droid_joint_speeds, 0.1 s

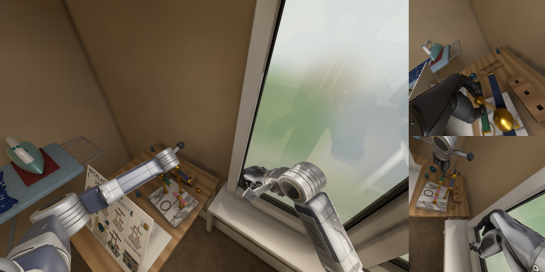R joints 42 34 -57 124 31 -100 13, 424 -121 1053, 0 0 -100, 91 42 0, 11, tips 15 29 124, 15 65 125, 6 43 74, -10 40 66, -22 39 60. L joints 38 58 -86 83 20 -94 108, 562 243 932, 10 -6 -99, -46 -89 0, 28, tips 16 -26 124, 24 -69 125, 6 -68 125, -10 -40 61, -22 -39 56. Torso joints 672. Base. Head 4 39. Camera 119 7 1544, 77 6 -63, 7 -100 0

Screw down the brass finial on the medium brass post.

[0.00, 0.00, 0.00, 0.00, 0.00, 0.00, 0.00, 0.89, 0.000, 0.000, 0.000, 0.000, 0.000, 0.000, 0.000, 0.000, 0.000, 0.000, 0.000, 0.000, 0.000, 0.000, 0.000, 0.00, 0.00, 0.00, 0.00, 0.00, 0.00, 0.00, 0.76, -0.005, -0.033, 0.000, -0.010, 0.041, 0.000, 0.000, 0.042, 0.000, 0.001, -0.005, 0.036, 0.009, 0.003, 0.036, 0.000, 0.000, 0.000, 0.00, 0.00, 0.00]
